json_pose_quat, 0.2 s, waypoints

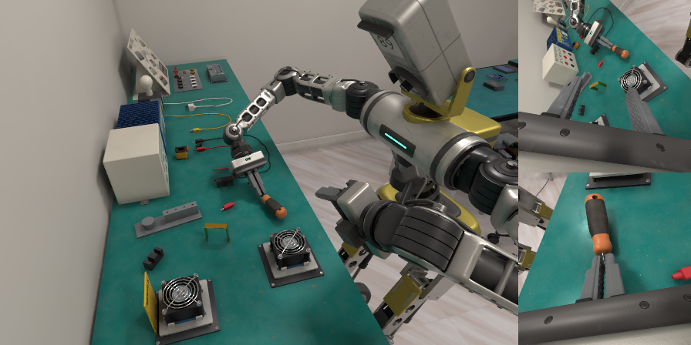R 373 -231 33, -14 78 -62, 99 17 0, 5. L 379 156 292, 0 -87 -50, -42 45 -78, 60. Base. Camera 649 517 694, -28 -76 -59, -93 37 -3
{"right": {"position": [0.373, -0.231, 0.033], "rotation": [0.336, -0.579, -0.688, -0.281], "gripper": 0.005}, "left": {"position": [0.379, 0.156, 0.292], "rotation": [0.109, 0.187, -0.845, 0.488], "gripper": 0.060}, "base": [0.000, 0.000, 0.000]}

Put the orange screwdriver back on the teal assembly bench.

{"right": {"position": [0.374, -0.231, 0.031], "rotation": [0.336, -0.579, -0.688, -0.282], "gripper": 0.000}, "left": {"rotation": [0.110, 0.187, -0.846, 0.488]}}
